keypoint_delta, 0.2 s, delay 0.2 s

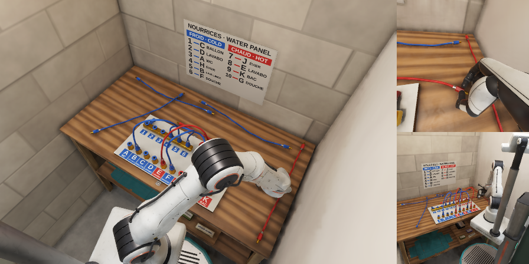R 305 1117 531, -31 93 21, 88 20 43, 1, tips 25 49 156, 26 80 157, 9 64 89, -14 60 80, -31 59 73. Base. Camera 1124, 0 80 59, 100 0 0

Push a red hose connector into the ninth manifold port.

R500500500504501502496499499t501503498i501497498m500499500r500500500l501500501 B500500500
